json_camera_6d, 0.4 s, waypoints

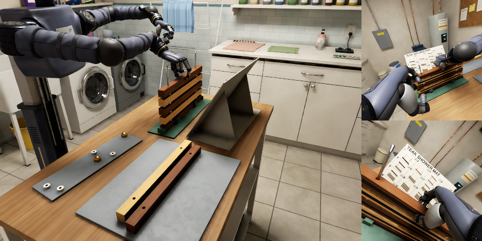R 10 -196 1162, 25 91 33, 86 -6 -51, 24, tips 15 27 124, 24 66 125, 6 66 125, -10 40 59, -21 38 54. L -87 -406 1327, -3 100 -7, -84 2 54, 18, tips 16 -23 106, 17 -71 108, 7 -43 74, -10 -40 66, -21 -40 59. Base. Camera 550, -1 -89 -46
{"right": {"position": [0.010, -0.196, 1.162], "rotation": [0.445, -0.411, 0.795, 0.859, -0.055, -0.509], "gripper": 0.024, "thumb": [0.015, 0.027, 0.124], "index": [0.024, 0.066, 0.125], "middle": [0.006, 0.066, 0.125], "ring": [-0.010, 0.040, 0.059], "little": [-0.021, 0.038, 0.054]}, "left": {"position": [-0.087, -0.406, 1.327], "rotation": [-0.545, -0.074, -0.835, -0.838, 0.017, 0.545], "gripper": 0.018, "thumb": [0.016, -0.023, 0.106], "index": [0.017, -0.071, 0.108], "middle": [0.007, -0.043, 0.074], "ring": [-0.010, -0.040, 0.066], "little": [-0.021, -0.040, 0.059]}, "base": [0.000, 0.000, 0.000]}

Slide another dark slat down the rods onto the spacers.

{"right": {"position": [0.010, -0.197, 1.162], "rotation": [0.446, -0.411, 0.796, 0.859, -0.056, -0.510], "gripper": 0.033, "thumb": [0.015, 0.022, 0.125], "index": [0.024, 0.072, 0.125], "middle": [0.006, 0.072, 0.125], "ring": [-0.010, 0.040, 0.059], "little": [-0.019, 0.038, 0.054]}, "left": {"position": [-0.087, -0.406, 1.327], "rotation": [-0.545, -0.074, -0.835, -0.838, 0.017, 0.545], "gripper": 0.019, "thumb": [0.017, -0.023, 0.106], "index": [0.017, -0.071, 0.107], "middle": [0.007, -0.043, 0.073], "ring": [-0.010, -0.040, 0.066], "little": [-0.021, -0.040, 0.059]}, "base": [0.000, 0.000, 0.000]}
